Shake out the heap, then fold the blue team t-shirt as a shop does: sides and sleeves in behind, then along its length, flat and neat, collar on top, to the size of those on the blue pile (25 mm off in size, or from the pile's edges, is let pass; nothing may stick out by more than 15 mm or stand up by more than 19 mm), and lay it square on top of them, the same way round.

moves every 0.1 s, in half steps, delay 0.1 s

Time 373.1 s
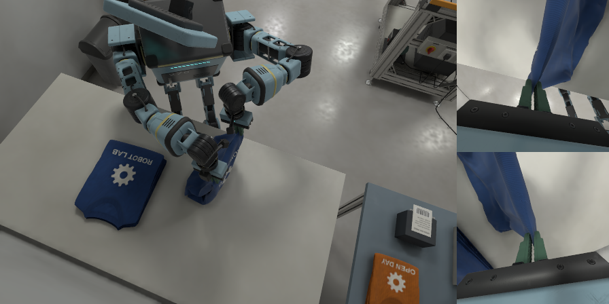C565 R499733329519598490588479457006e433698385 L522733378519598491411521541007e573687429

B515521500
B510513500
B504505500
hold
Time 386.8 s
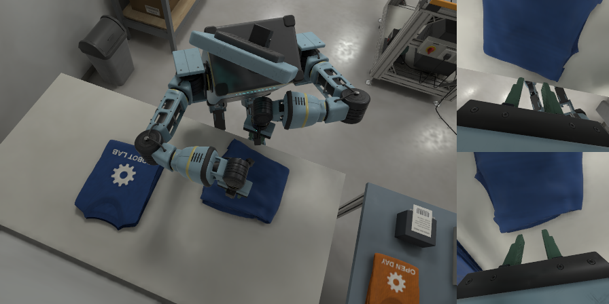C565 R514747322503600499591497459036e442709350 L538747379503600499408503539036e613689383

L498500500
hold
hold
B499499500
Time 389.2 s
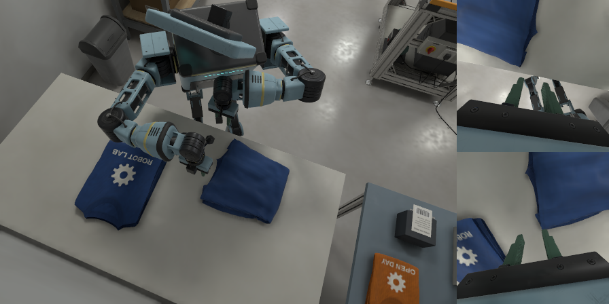C565 R480747343503600499591497459036e408709372 L504747400503600499408503538036e579690405

R505548474498500498496 L526548489498500498500
R508562469498498498500 L532560486499500496500
R508558469499498496500 L530558486499502496500
R506558470 L530558488
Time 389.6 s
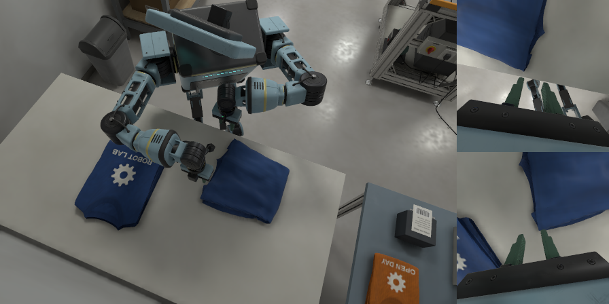C565 R481757338505600498592495460032e409713372 L509757398505600498408506538036e582694405

R506556470498500498496 L530556488498500498500
R508558471497498496500 L530558486499500496500
R507554473 L528554487
R504534482 L517534492498500498500
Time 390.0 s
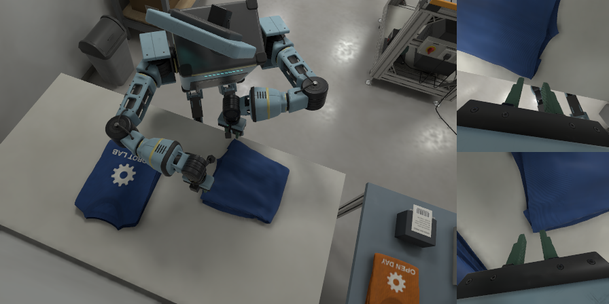C565 R482769332508600497592492461028e411719371 L516769395508600497408508539036e586701404

hold
hold
hold
hold
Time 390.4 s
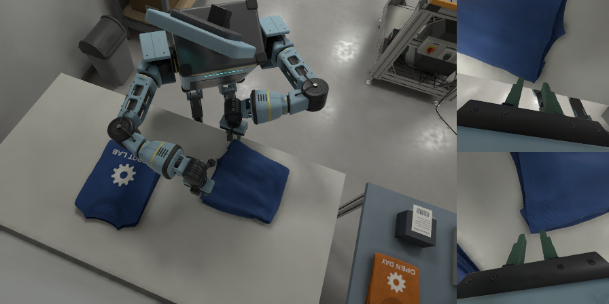C565 R483772330508600497592492461028e412722371 L517772394508600496408509539036e588703404

hold
R502500498
L502500498
hold
hold
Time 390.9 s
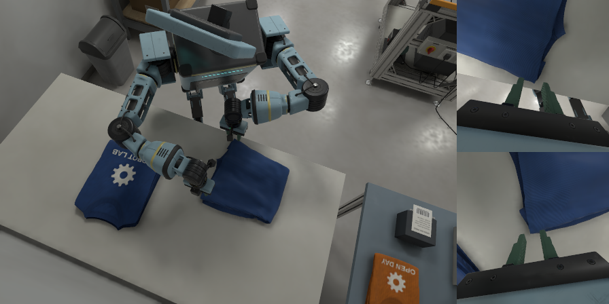C565 R483772330508600497592492461028e412722371 L517772394508600496408509539036e588703405

hold
R500518498 L498518502
R500534496502500502500 L498538502498500498503
R500542496501500504500 L498548502499500496500e483514492
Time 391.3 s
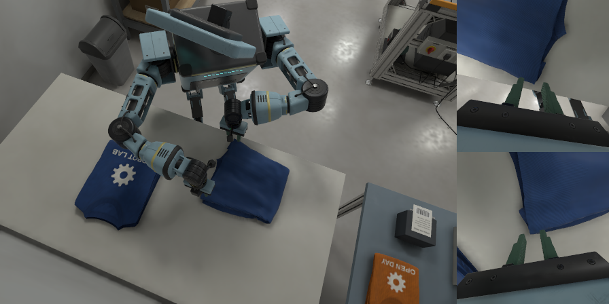C565 R483775330508600497592492461028e412722371 L517775394508600496408509539038e588704404

R500538496501500504500 L498544500499500496500e483516492
R498532498 L500534500e489516495
R498524500 L500524502
R500516500 L500516500
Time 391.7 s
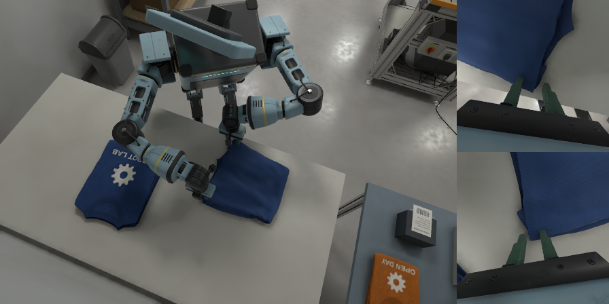C565 R483782329505600498592494461028e415726371 L517783394511599496409512539039e585708403

R500520502 L500520500
R500518500 L500520500
R500516500 L500518500
R502510500 L500510500
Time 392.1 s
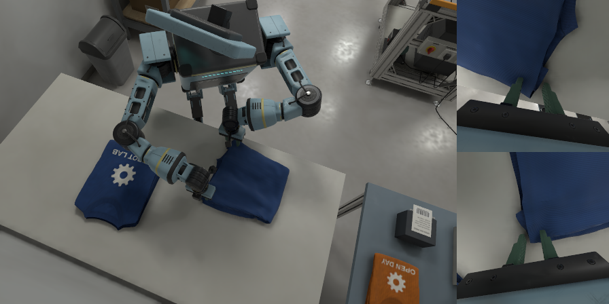C565 R483786329505600498592494461028e415727371 L517787394511599495409512539039e584710402

hold
hold
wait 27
R500502498500500502495 L502504500500500498493
R502502498500500502490 L504504499500500498487
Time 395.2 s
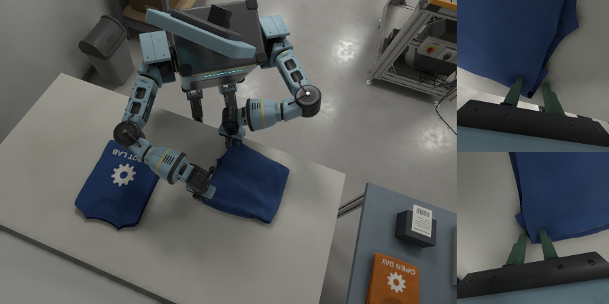C565 R483787329505600498592494461028e415728371 L517788394511599495409512539040e584711402

R504500499500500500500 L506502499500500498500
R504500499500500500494 L506504499500500498490
R504500497 L506504497500500498490
R504502497500500500497 L506504499500500500494
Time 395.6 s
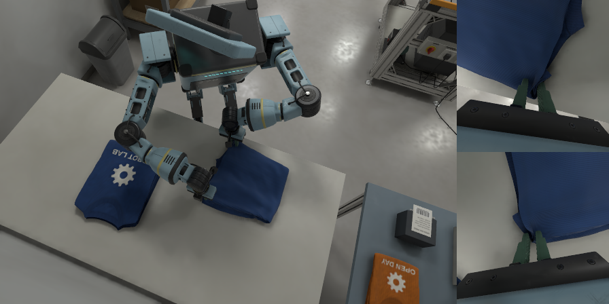C565 R484787329505600498592495461013e416728371 L518788394513599494409514539017e584710402

L508506499500500498500
R504502499500500500497 L508506499500500498495
L508506497500500498500
R504500497500500500495 L506508497500500498500
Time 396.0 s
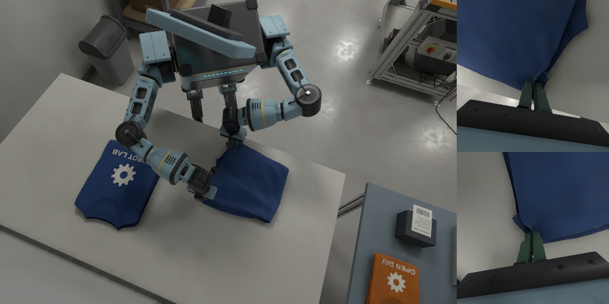C565 R484787328505600498592495461004e417728370 L519787393514599494409516539006e584710402

R504500497 L506506497
R506502499 L508506497500500498500
R504502499
L504506499500500498500
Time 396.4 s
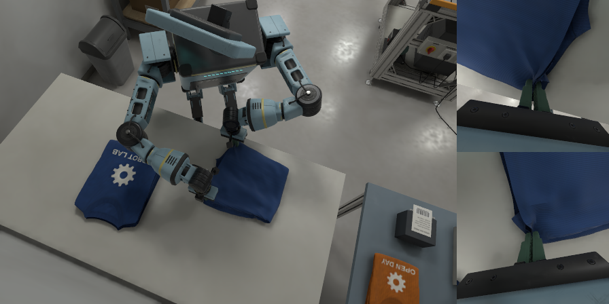C565 R485787328505600498592495461002e418728370 L520787393515599493409517539005e584710403

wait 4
R500502498
hold
hold
R500502500
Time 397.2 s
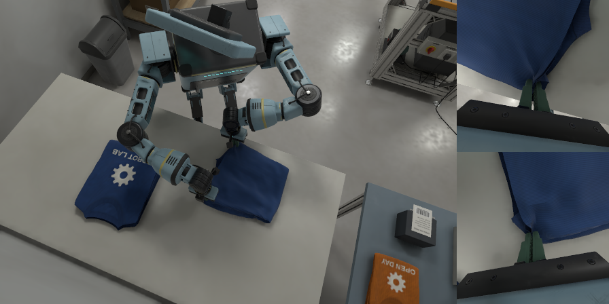C565 R486787328505600498592495461002e418728370 L520787393516599493409517539005e584709402

hold
L502506500
R492502501 L496502501502500502500
R481502504 L485496504503500506500
R473502507 L475496507503500506500
R467502510 L467498510
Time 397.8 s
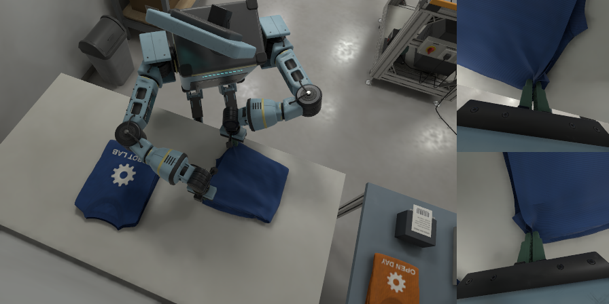C565 R483787328505600497592495461002e416728371 L518787393513599494409514539005e584710402

R465502510 L465500510502500502495
R465502508 L465500510502500502500
R467502508502500500500 L467500508502500502500
R467502510 L467500508502500502500
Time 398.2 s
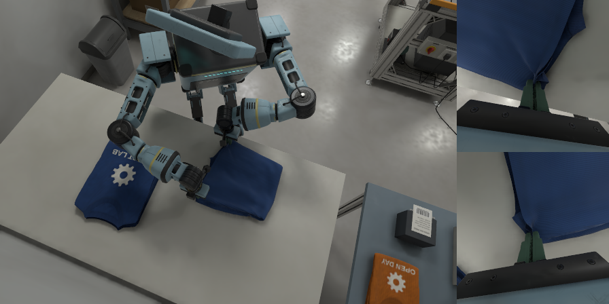C565 R476787330505600497592494461002e409728373 L511787395512599495409513539003e579711401

R465502510 L465500508501500504500
R465502508 L465500508
R467502508 L467500508
R467502508e470490512 L467500510500500502500
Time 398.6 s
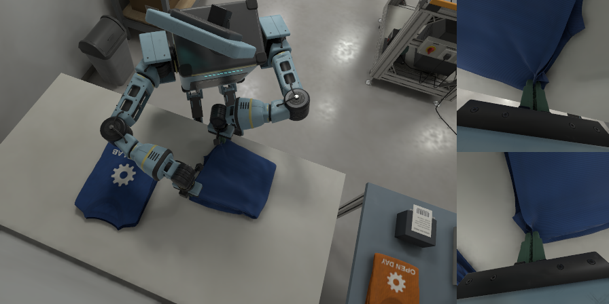C565 R469787332505600498592494461002e402728375 L503786397510599496409511539003e573712399

R465502508 L467500510502500502500
R467502508 L467500508502500502500
R479502506 L479500504
L492500501500500502500
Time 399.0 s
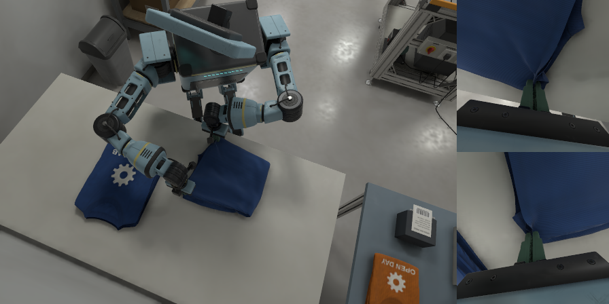C565 R462787334505600498592495461002e396726378 L496786399509600497409509539003e567713398

hold
R500502500
hold
hold
hold
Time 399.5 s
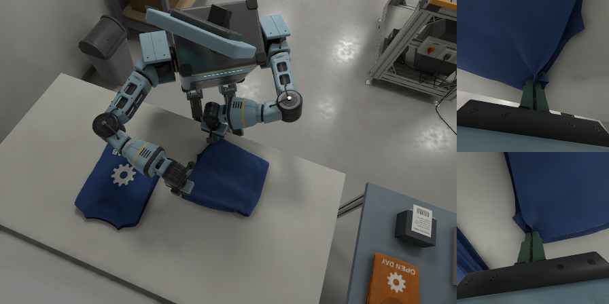C565 R461787334505600498592495461002e395726378 L496786399508600496408509539003e566713398

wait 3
R502486498 L502486498
R506470497 L504470499502500502500
R508460497 L506462499501500504500e514472504
R508460497 L506462499501500504500e516474504
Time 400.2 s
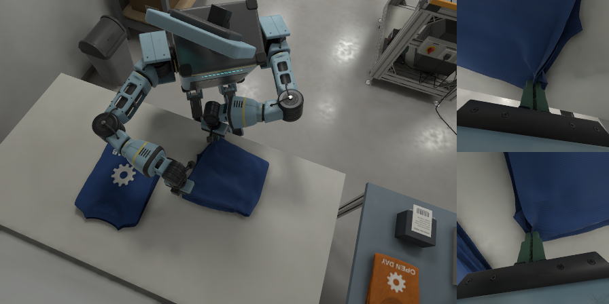C565 R462784334505600498592495461002e395725378 L497783399507600497408508539003e568712398

R508460497 L504462497
R508462497 L506464497502500502500
R513460494500500502500 L511462495501500504500
R517458490501500504500 L517460492501500504500
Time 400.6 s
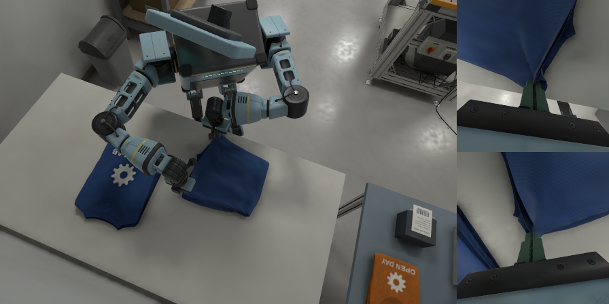C565 R464775333505600498592495461002e397722377 L498775398505600498408506539003e571707399

R524456489 L519456490
R523458491502500502500 L521458491502500502500
R521458491501500504500 L519458492503500504500
R521456491 L519456490
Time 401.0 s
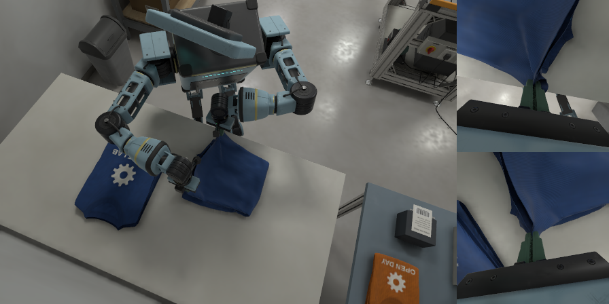C565 R468766331503600499592497461002e402718374 L502766397503600498408503540003e577703401

R524456489501500504500 L519458490502500502500
R524458489 L519458490501500504500
R526460487500500502500 L524460489
R530462488500500502500 L528462489502500502500
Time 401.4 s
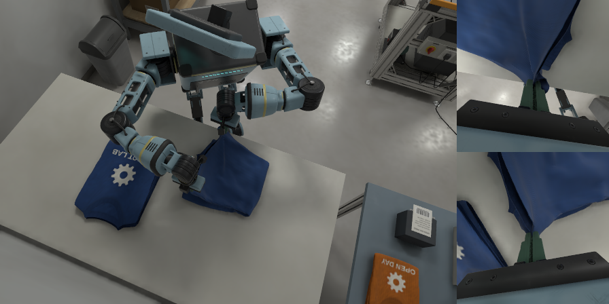C565 R473757329500600500592500461002e410713371 L506757395500600500408500540003e582699403

R534462486500500504500 L530464488
R534462486 L530462488502500502500
R534462486502500502500 L528462487
R532462486502500502500 L528464487500500502500
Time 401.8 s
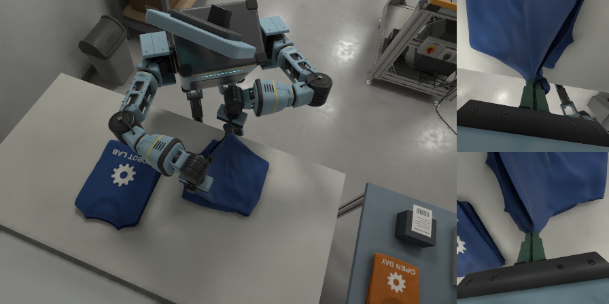C565 R480749326498600500592502461002e419709369 L512748392499600501408498540003e589696406

R532462484 L528464487500500502500
R532466486500502502500 L528466487502498502500
R519478492 L517478492e515484512
R506492497500500502500 Le503492504
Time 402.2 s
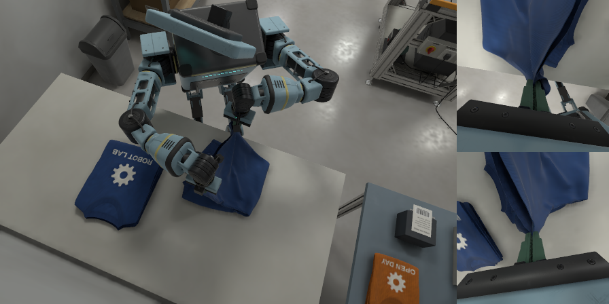C565 R487741323497600501592503460002e429704369 L518740389497600501408497539003e594694409

hold
hold
hold
L500500500500500502500
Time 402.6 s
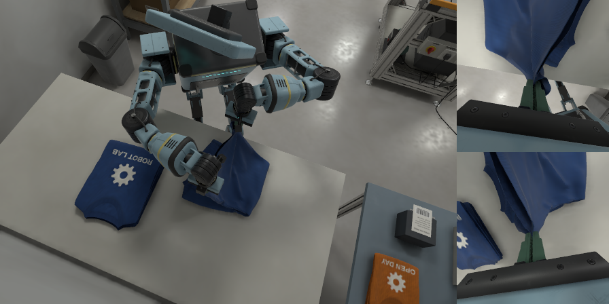C565 R487740323497600501592504460002e431703369 L519740389497600502408497539003e594693410

hold
hold
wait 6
R502502500 L500502500
R512514497498498502500 L504514502
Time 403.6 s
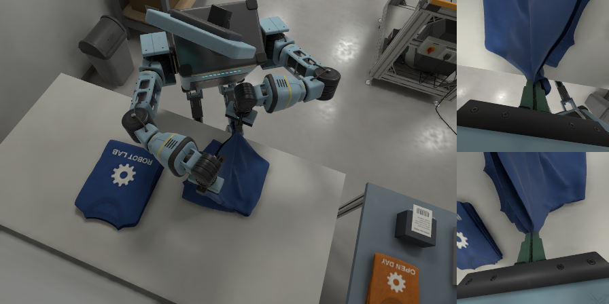C565 R488740323497600501592504460002e431703369 L519740389496600501408496539003e594693410

R523528495493496505500 L506528503502496502500
R529536493491494507500 L508534503502494502500
R527532493491494505500 L508532501502496502500
R517520496 L504520500500498502500
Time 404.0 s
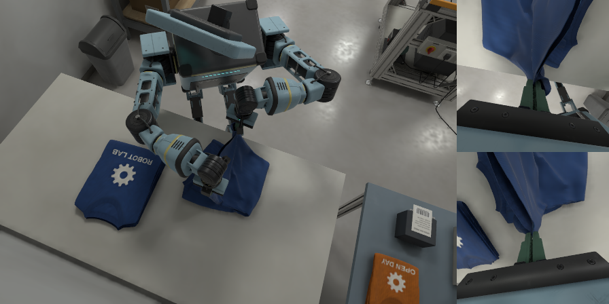C565 R492745322494600497593505462002e434705368 L520744389496600502407495537003e596696410

hold
hold
hold
hold
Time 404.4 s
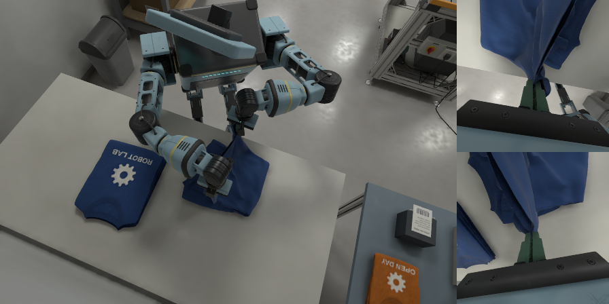C565 R494747321493600495593505464002e436706368 L521747389495600502407495536003e597698410

hold
B501501500
B503503500
B506507500
B510512500
B514516500
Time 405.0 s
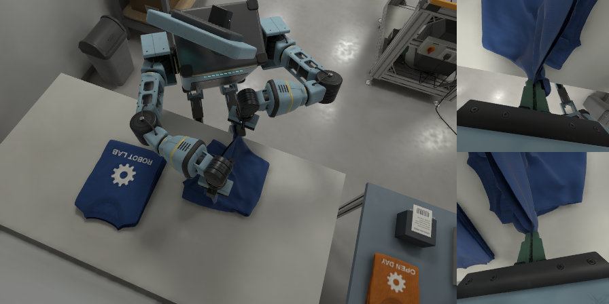C565 R495747320493600495593505464002e438706367 L522747389495600502407495536003e599697409

B517520500
B520523500
B523526500
B525529500
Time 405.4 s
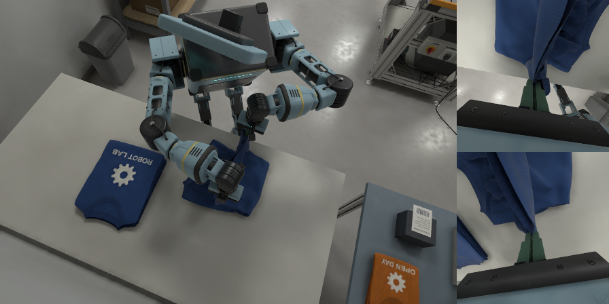C565 R505747316493600495593505464002e447706362 L532747384495600502407495536003e608697404

B528532500
B530534500
B531536500
B532537500
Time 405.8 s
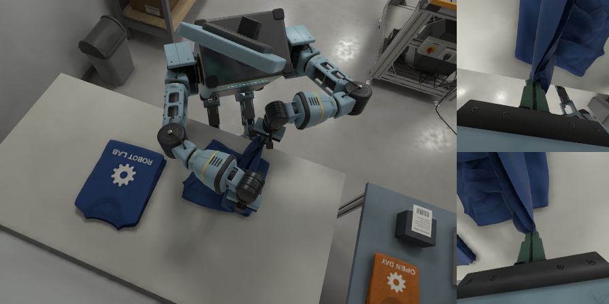C565 R521747307493600495593505464002e463706354 L548747375495600502407495536003e624697396

B533538500
B533539500
B533538500
B532537500
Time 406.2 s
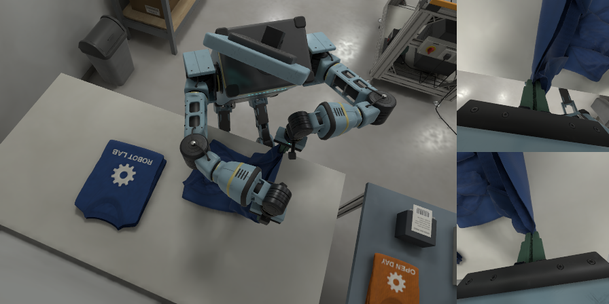C565 R540747297493600495593505464002e483706344 L567747366495600502407495536003e644697386

B531536500
B530535500
B529533500
B526530500
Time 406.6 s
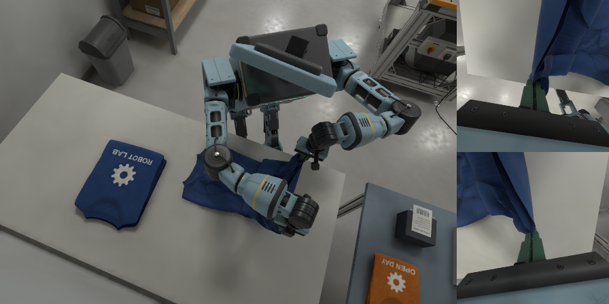C565 R559747288493600495593505464002e501706335 L586747356495600502407495536003e662698377

B523527500
B521524500
B518520500
B514516500
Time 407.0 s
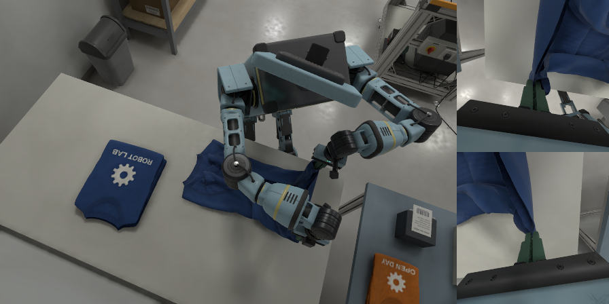C565 R573747281493600495593505464002e516706327 L600747349495600502407495536003e676698369

B511513500
B508509500
B504504500
hold
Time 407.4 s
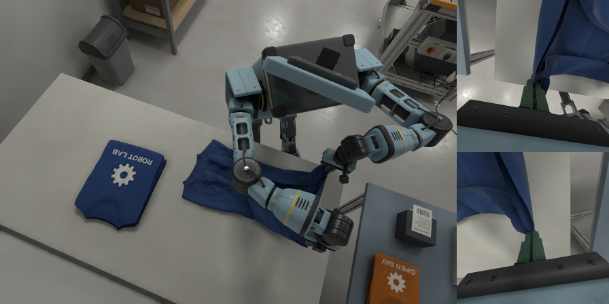C565 R580747277493600495593505464002e522706324 L607747345495600502407494536003e683698366

hold
hold
hold
hold
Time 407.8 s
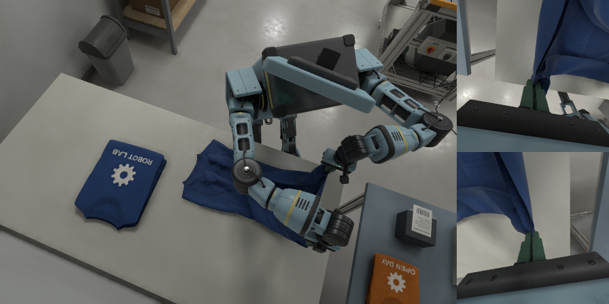C565 R580747277493600495593505464002e523706324 L607747345495600502407495536003e683698366

hold
hold
R512516501500498502500 L508516503
R524532503500498504500 L515532506502498502500
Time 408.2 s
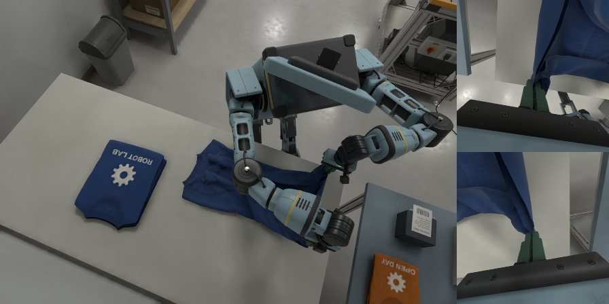C565 R580747277493600495593505464002e523706324 L607747345495600502407495536003e684698366

R532540504498498504500 L519540506501498504500
R530538504498498504500 L519540508501498504500
R528538505498498504500 L519540508
R528538505498498504500 L519540508502498502500
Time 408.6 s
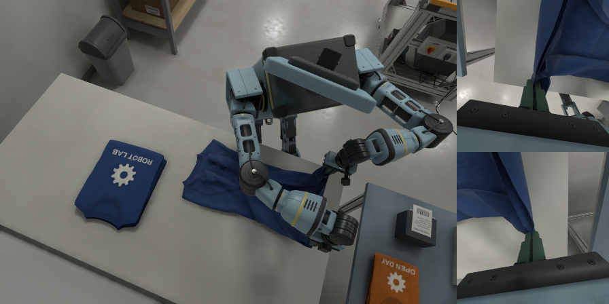C565 R587756278490599494593507465002e528709324 L611756347493600503407492535003e688703367

R530538504498498504500 L519538506
R530538504500498504500 L519538508500498504500
R528538503500496504500 L519538508500496504500
R528538503498496504500 L517538508
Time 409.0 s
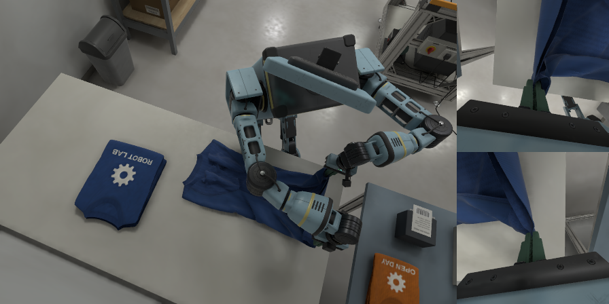C565 R593764279487599493594510466002e535713324 L616764348491600503406490534003e693708370

R526540503498498504500 L518540504502498502500
R522542501500498504500 L520542500502498502500
R522540499 L522542499501498504500e520520517
R522540499500498504500 L522542501
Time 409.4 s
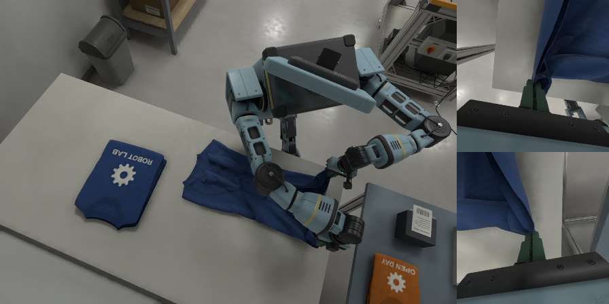C565 R599773279485599492594512468002e542717326 L620773349489599504406489532003e697714373

R520542500 L522542501500498504500
R520538500498498502500 L520538500
R512524499 L512524499502498502500
hold
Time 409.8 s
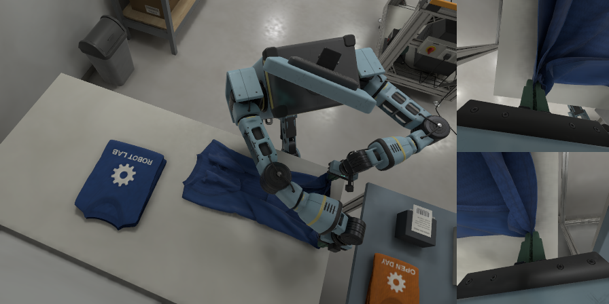C565 R603782279483598491594513469002e549722328 L624782349487599504406486531003e701718376

R500500500 L500500500500500500500
hold
R500500500502500502500
hold
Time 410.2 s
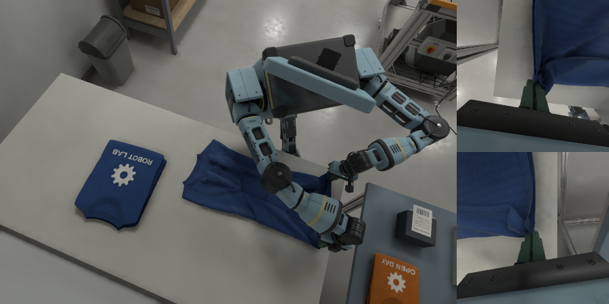C565 R603782279483598491594513469002e549722328 L624782349487599504406486531003e702719377

hold
hold
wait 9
R504504499498500500500 L504504497
R508508497496500498500 L511508495
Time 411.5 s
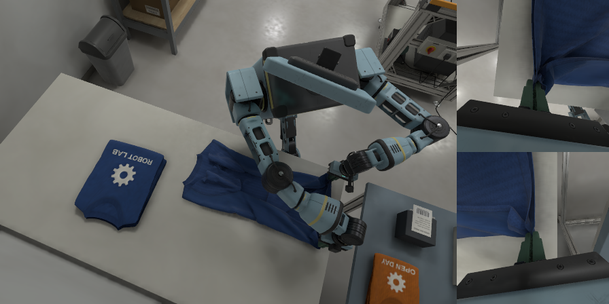C565 R603782279482598491594514469002e550722328 L624782349487599504406486531003e702719377

R510512497496498498500 L513510494
R510512497496498498500 L513510494
R511510495496500498500 L513510494
R509508495496500500500 L511508493
